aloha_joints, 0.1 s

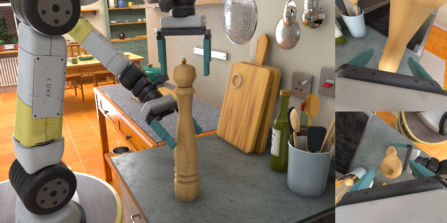R joints -17 4 -2 81 -9 97 148, 483 -119 392, 1 1 -100, -72 70 -1, 110. L joints 2 5 22 134 80 28 -119, 480 -119 196, 33 -74 -59, -92 -40 -1, 110. Camera 107 -852 553, 38 87 -32, 91 -41 -4
[0.032, 0.086, 0.379, 2.338, 1.393, 0.487, -2.070, 1.00, -0.297, 0.073, -0.029, 1.409, -0.152, 1.685, 2.591, 1.00]

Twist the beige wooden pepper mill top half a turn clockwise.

[0.083, -0.042, 0.327, 2.353, 1.225, 0.615, -1.923, 1.00, -0.306, 0.090, -0.021, 1.259, -0.157, 1.787, 2.587, 1.00]
